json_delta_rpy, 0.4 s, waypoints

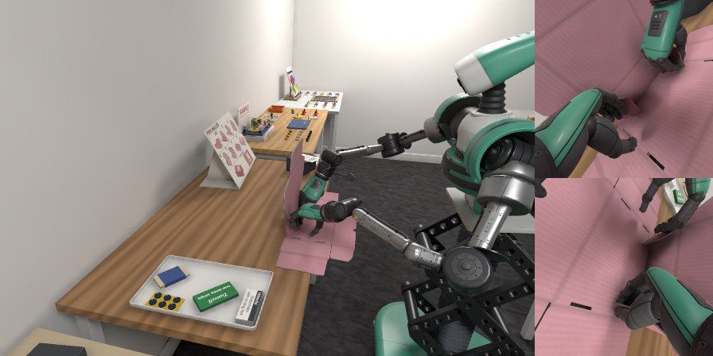R 551 -85 795, 22 -32 -92, 31 92 -25, 0, tips 15 34 124, 21 45 121, 5 46 122, -12 46 120, -27 48 109. L 545 110 824, 27 -19 -95, -79 51 -33, 42, tips 15 -18 124, 21 -76 125, 4 -74 125, -13 -76 121, -28 -78 109. Base. Camera 447 1092 1437, 22 -89 -40, -97 -24 1

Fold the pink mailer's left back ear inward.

{"right": {"position": {"x": -1.1, "y": -5.8, "z": -20.9}, "rotation": {"roll": -0.4, "pitch": 1.2, "yaw": 0.1}, "thumb": {"thumb_x": 4.0, "thumb_y": 33.3, "thumb_z": -15.2}, "index": {"index_x": -1.2, "index_y": -7.2, "index_z": -3.3}, "middle": {"middle_x": -0.6, "middle_y": -3.5, "middle_z": -1.4}, "ring": {"ring_x": 0.0, "ring_y": -0.2, "ring_z": -0.1}, "little": {"little_x": 0.8, "little_y": -0.7, "little_z": 0.4}}, "left": {"position": {"x": 5.6, "y": -1.2, "z": -3.8}, "rotation": {"roll": 0.1, "pitch": 0.2, "yaw": 0.0}, "grip": 0.44, "thumb": {"thumb_x": -0.2, "thumb_y": -0.1, "thumb_z": 0.0}, "index": {"index_x": -0.3, "index_y": 0.0, "index_z": 0.1}, "middle": {"middle_x": 0.0, "middle_y": -1.3, "middle_z": 0.2}, "ring": {"ring_x": 0.6, "ring_y": -0.1, "ring_z": 0.1}, "little": {"little_x": -0.1, "little_y": -0.1, "little_z": 0.0}}}
